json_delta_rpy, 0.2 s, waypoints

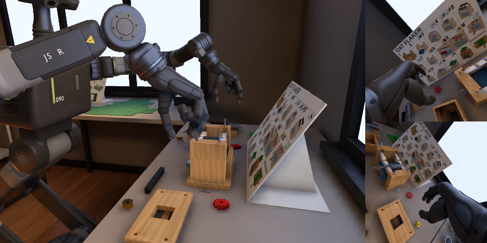R 574 -251 220, 0 0 -100, 85 53 0, 26, tips 15 26 125, 24 67 125, 6 67 125, -10 40 66, -21 39 59. L 633 172 205, 0 0 -100, -100 0 0, 42, tips 15 -8 125, 15 -86 125, 6 -44 74, -10 -40 66, -22 -39 59. Base. Camera 699 -708 377, -25 93 -28, 97 25 -2

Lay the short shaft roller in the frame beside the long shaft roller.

{"right": {"position": {"x": 0.2, "y": 0.4, "z": 0.7}, "thumb": {"thumb_x": 0.2, "thumb_y": 0.5, "thumb_z": 0.0}, "index": {"index_x": 0.0, "index_y": -0.5, "index_z": 0.0}, "middle": {"middle_x": 0.0, "middle_y": 0.5, "middle_z": 0.0}, "ring": {"ring_x": -0.1, "ring_y": -0.1, "ring_z": 0.5}, "little": {"little_x": -0.7, "little_y": 0.0, "little_z": -0.5}}, "left": {"position": {"x": 5.3, "y": 61.7, "z": -18.2}, "thumb": {"thumb_x": 0.0, "thumb_y": 0.4, "thumb_z": 0.0}, "index": {"index_x": 0.1, "index_y": 0.2, "index_z": 0.0}, "middle": {"middle_x": 0.0, "middle_y": 0.0, "middle_z": 0.1}, "ring": {"ring_x": 0.0, "ring_y": -0.1, "ring_z": -0.5}, "little": {"little_x": 0.2, "little_y": 0.0, "little_z": 0.0}}, "base": {"forward": 0.0, "left": -0.1, "turn_left": 0.0}}
